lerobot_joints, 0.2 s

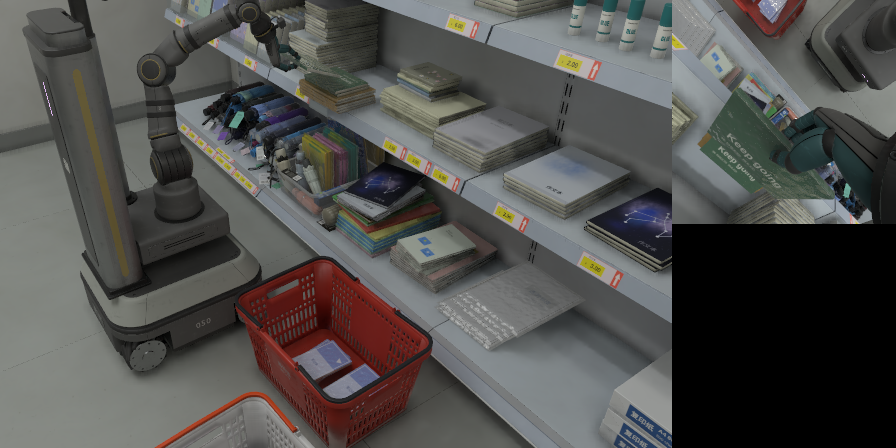R joints -86 26 -125 78 -141 -87 -28, 467 -47 767, 93 -1 -36, -36 -1 -93, 5, tips 14 33 103, 18 51 104, 4 51 105. Torso joints 8. Base. Camera -462 -1552 1378, 48 68 -56, 81 -58 0
{"j1.pos": -85.7, "j2.pos": 26.3, "j3.pos": -124.9, "j4.pos": 78.4, "j5.pos": -140.8, "j6.pos": -87.2, "j7.pos": -28.2, "grip.pos": 6, "thumb_x.pos": 14.0, "thumb_y.pos": 33.5, "thumb_z.pos": 103.2, "index_x.pos": 18.2, "index_y.pos": 51.2, "index_z.pos": 104.4, "middle_x.pos": 3.9, "middle_y.pos": 50.5, "middle_z.pos": 104.6, "t1.pos": 8.3, "forward.pos": 0.0, "left.pos": 0.0, "turn_left.pos": 0.0}

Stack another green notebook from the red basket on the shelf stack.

{"j1.pos": -89.4, "j2.pos": 31.5, "j3.pos": -124.4, "j4.pos": 92.1, "j5.pos": -133.6, "j6.pos": -68.2, "j7.pos": -34.0, "grip.pos": 0, "thumb_x.pos": 14.4, "thumb_y.pos": 50.3, "thumb_z.pos": 95.0, "index_x.pos": 17.6, "index_y.pos": 42.9, "index_z.pos": 101.7, "middle_x.pos": 4.0, "middle_y.pos": 44.2, "middle_z.pos": 101.9, "t1.pos": 8.3, "forward.pos": 0.0, "left.pos": 0.0, "turn_left.pos": 0.0}
